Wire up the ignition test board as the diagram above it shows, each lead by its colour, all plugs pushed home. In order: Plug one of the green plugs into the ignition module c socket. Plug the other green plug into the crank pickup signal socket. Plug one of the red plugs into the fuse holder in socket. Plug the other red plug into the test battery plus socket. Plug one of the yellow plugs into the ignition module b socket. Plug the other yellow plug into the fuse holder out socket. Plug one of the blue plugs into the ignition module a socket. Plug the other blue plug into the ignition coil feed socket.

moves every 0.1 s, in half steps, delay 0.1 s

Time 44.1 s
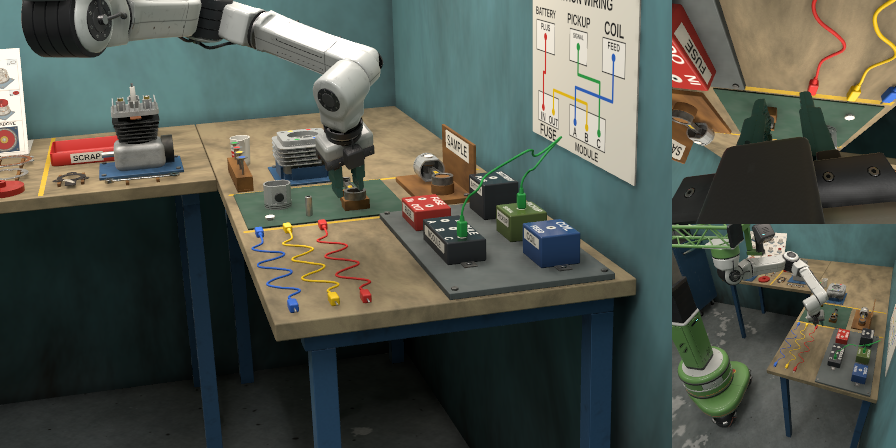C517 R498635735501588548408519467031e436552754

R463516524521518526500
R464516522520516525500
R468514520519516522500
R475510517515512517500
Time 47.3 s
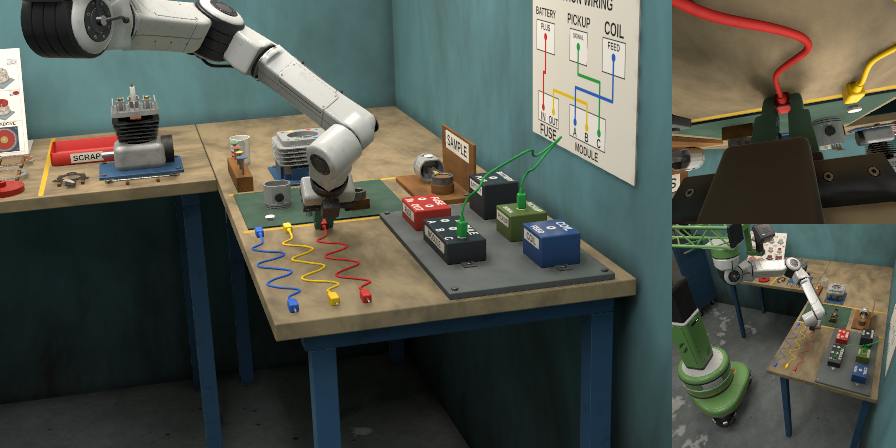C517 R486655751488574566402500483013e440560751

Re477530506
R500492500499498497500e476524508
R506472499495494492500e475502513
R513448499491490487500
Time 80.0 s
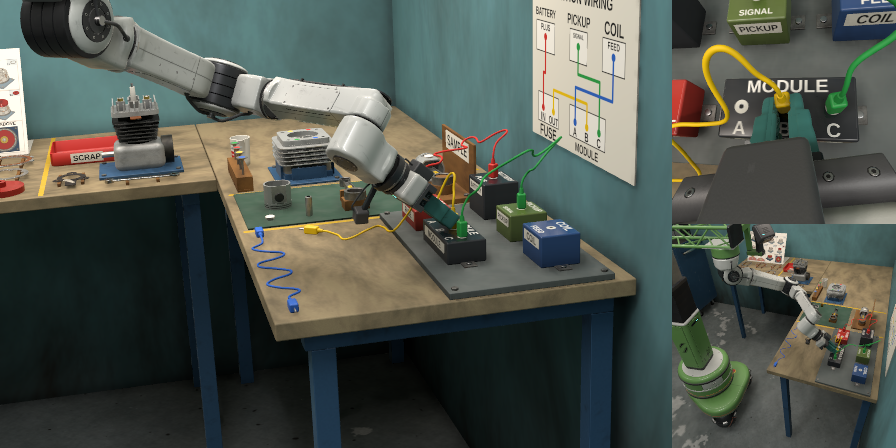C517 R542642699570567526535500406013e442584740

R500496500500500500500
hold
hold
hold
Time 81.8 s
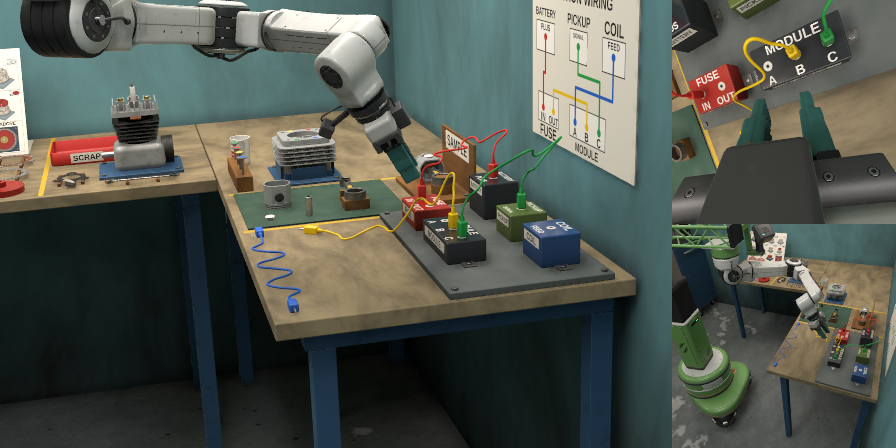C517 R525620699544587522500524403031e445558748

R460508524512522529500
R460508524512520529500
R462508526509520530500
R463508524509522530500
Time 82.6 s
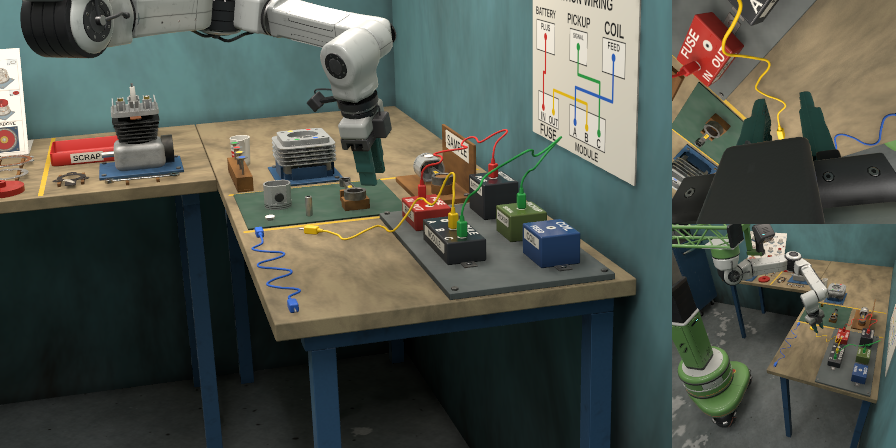C517 R509623710512595528459530414031e444549750

R462506526510520528500e508478495
R462506526510520528500e507478497
R462504526512522529500
R462504526512522529500
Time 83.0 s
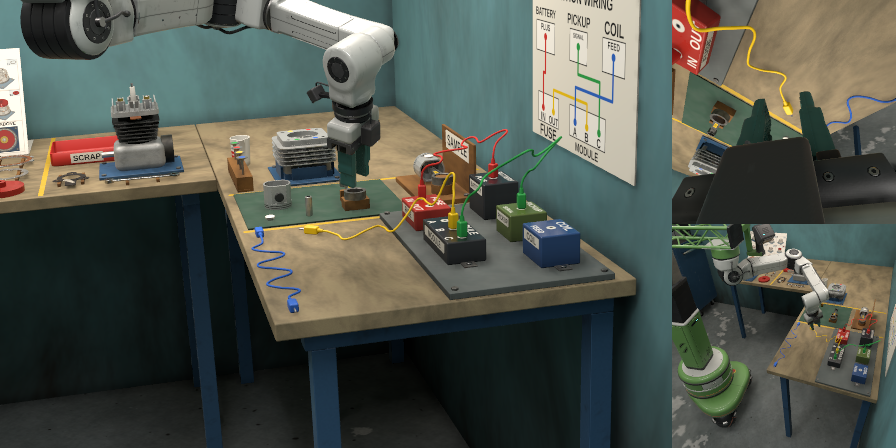C517 R501624715497594535441526424031e445545750

R462506526512520529500
R464504527510520528500
R462504526510520528500
R461504527512520529500
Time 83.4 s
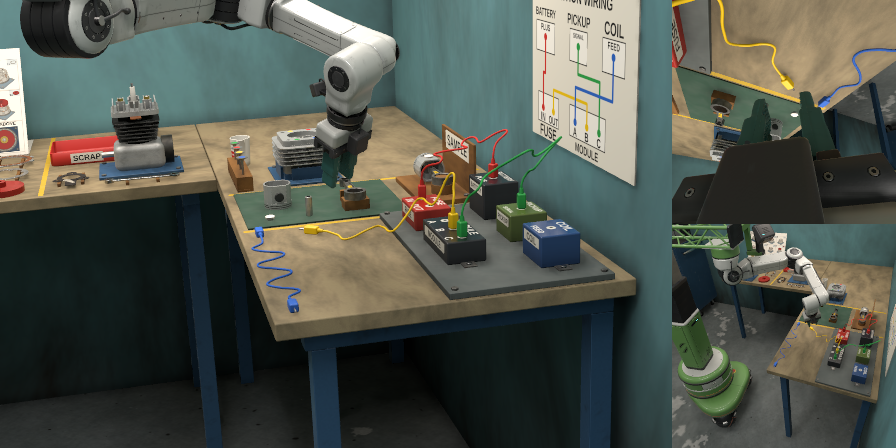C517 R493626721484589544425518436031e447543748

R464502527512522529500
R467502526510520528500
R469502523510518525500
R476502518507514519500
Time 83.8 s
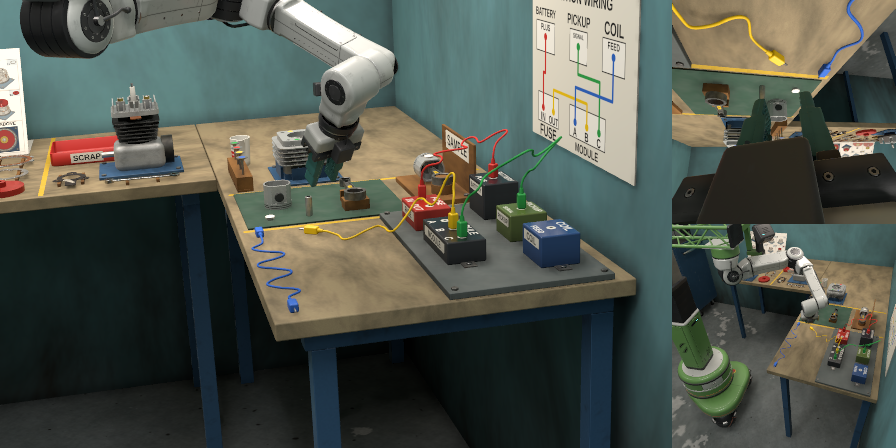C517 R485626726474580554414506449031e449542747

R484500511506510513500
R491500506
hold
hold
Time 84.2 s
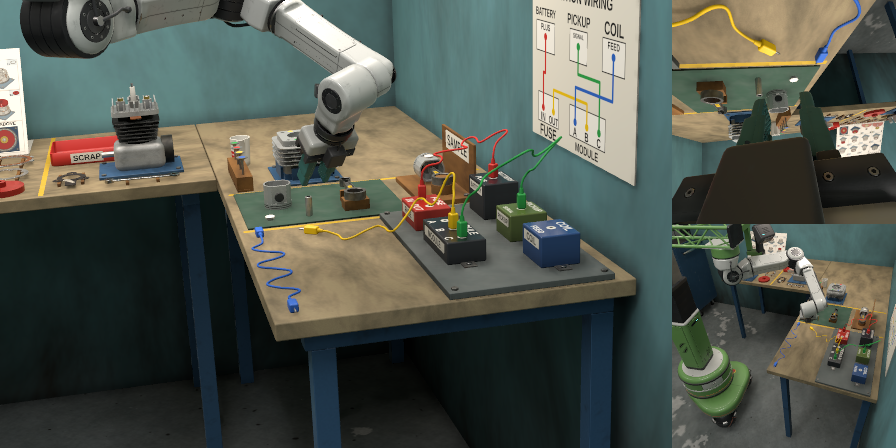C517 R482627729471576558411500455031e450542746

hold
R502504504500492500500
R503512509498484499500e500508500
R506518516497474498500
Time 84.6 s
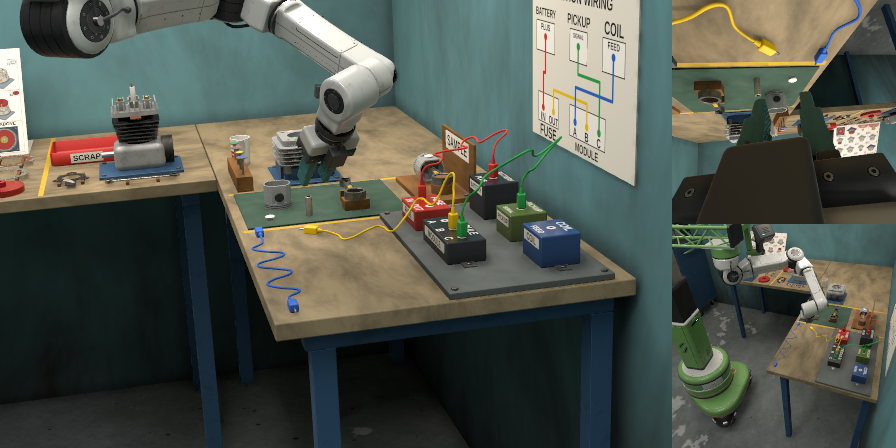C517 R483627729469576557413500451031e449542747

R508522522497468498500
R509524523497464498500
R511524524498464496500
R511524524498462496500
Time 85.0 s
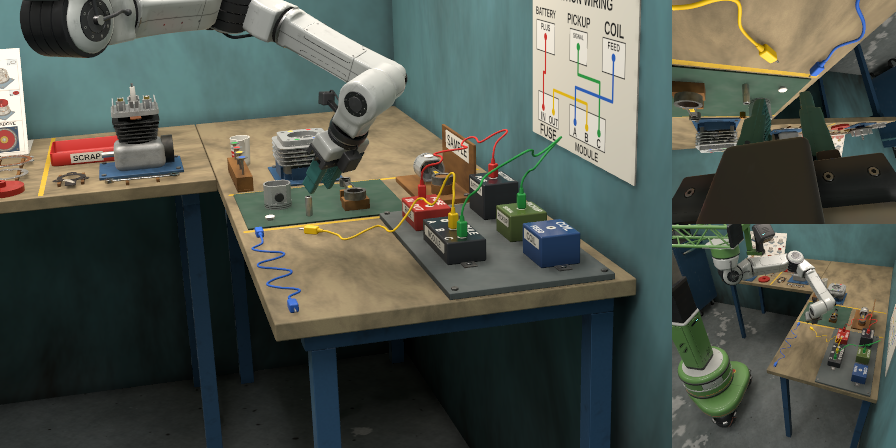C517 R484632734458578546426500432031e449547747

R511526524498462496500
R509524523496464495500
R509522520498468496500
R507516514497476498500e498514499
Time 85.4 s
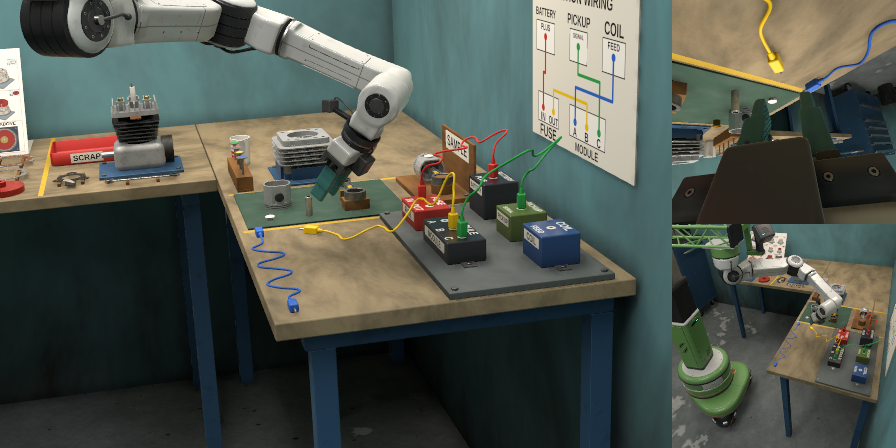C517 R487637739449580532447500415031e447554747

R506510509498484499500
R503504507
hold
hold
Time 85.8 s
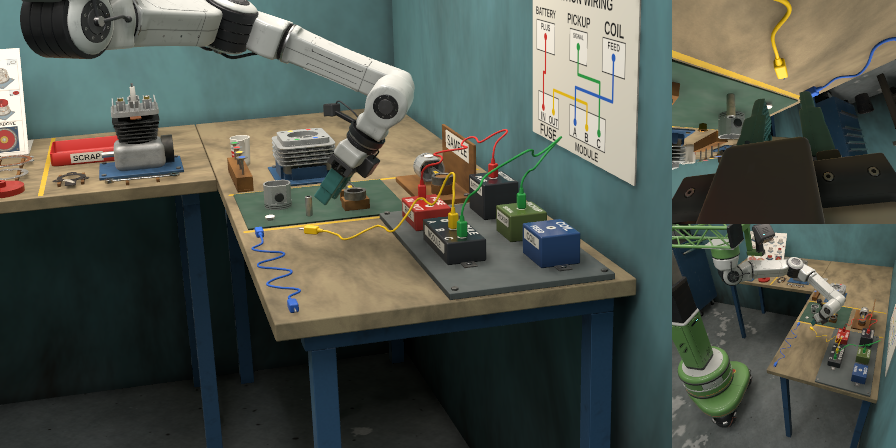C517 R488639740447581526456500410031e448556747

hold
R491516503
R480534509500498500500
R472548513
R474550514502498501500
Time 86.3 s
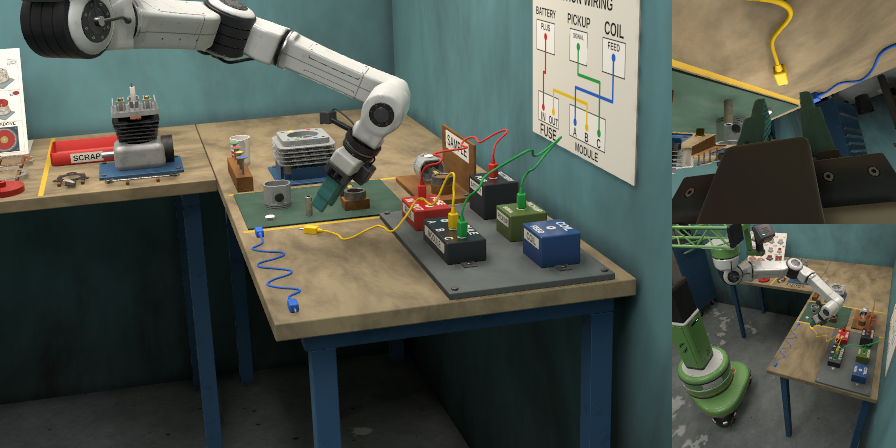C517 R485644742447581525457500410031e446559747

R479544510
R486534507
R490528505e499512497
R493524503
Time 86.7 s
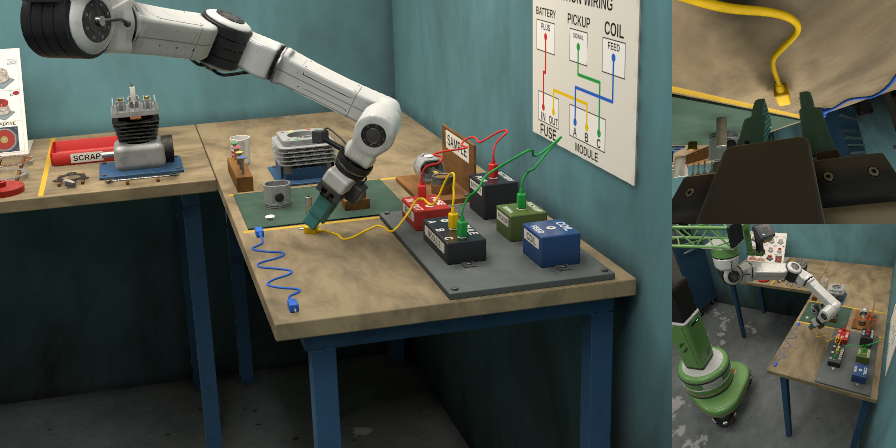C517 R481653744446580526457500410031e444564748

R496514500500500500500
hold
hold
R500498500500500500468
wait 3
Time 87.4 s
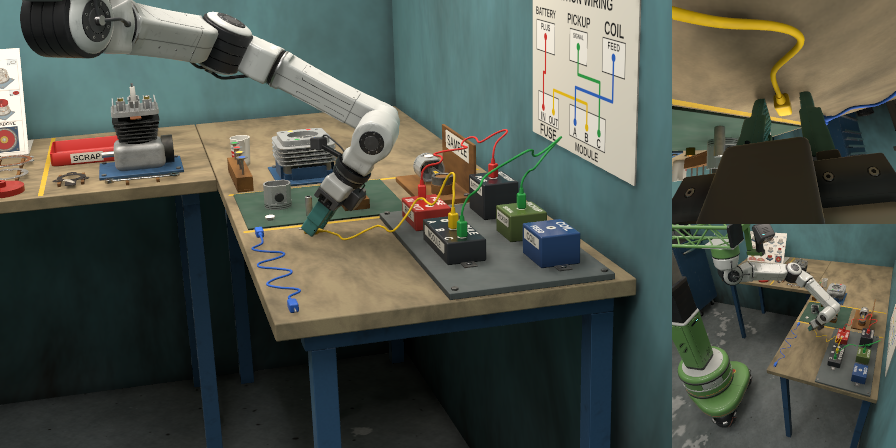C517 R480656744446580526457500410031e444565747

hold
hold
hold
hold
hold
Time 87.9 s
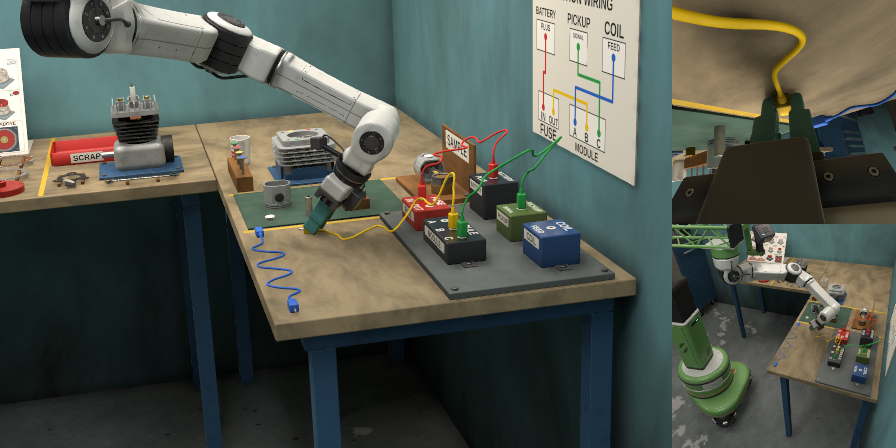C517 R480656744446580526457500410014e444565747

hold
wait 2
R507476497499498494500
R515450495498494484500
R525428495497492475500
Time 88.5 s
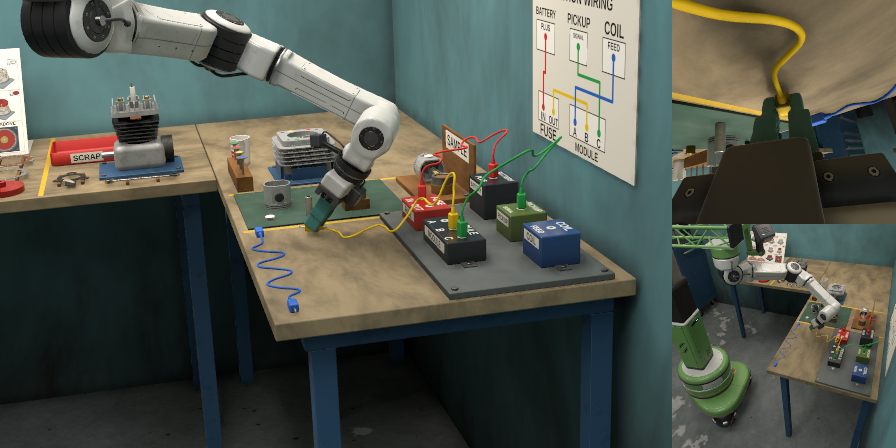C517 R481653744448582525458501409013e443565748

R533420493496490469500e462444533
R537428491494488465500e463452528
R538446489495488463500e455480526
R538468489496488462500e450508522
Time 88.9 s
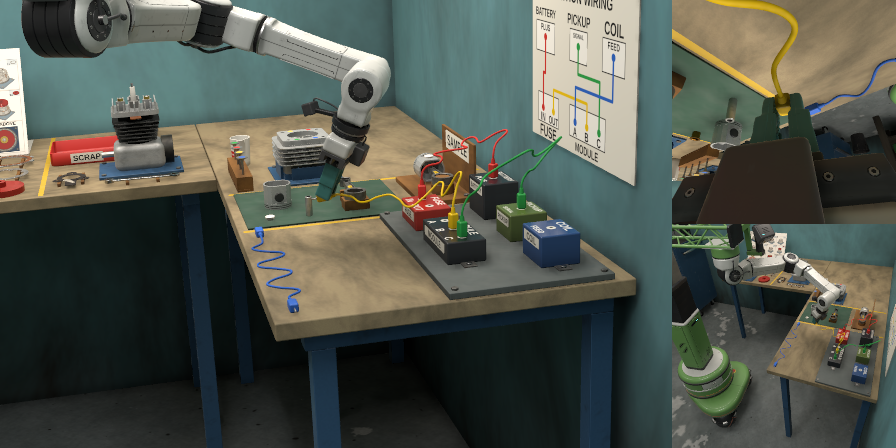C517 R488638742467592519466507406013e436554754

R540484490496488462500e456520517
R539490492493488462500e457516515
R539494492493488462500
R540496490496488462500
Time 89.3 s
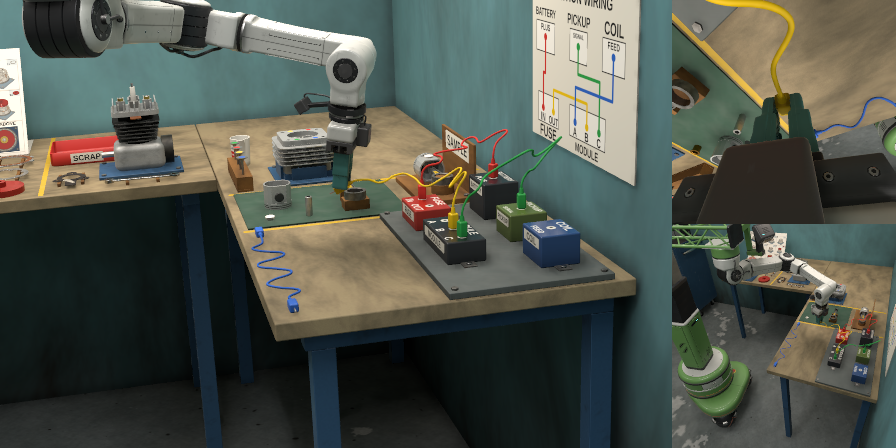C517 R497634740492599513477511403013e427556758

R540496490496490462500
R539494492496490462500
R539494492494488461500
R540494490494488461500
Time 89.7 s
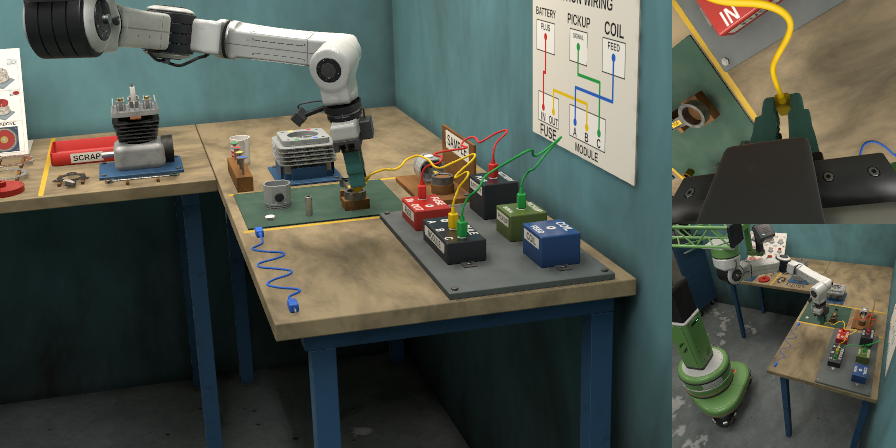C517 R505633738518598511489513402013e419561760

R540492493496488462500e468528501
R540490493496488462500e472528499
R539490492495488463500e472536496
R536492492495490463500e471542493
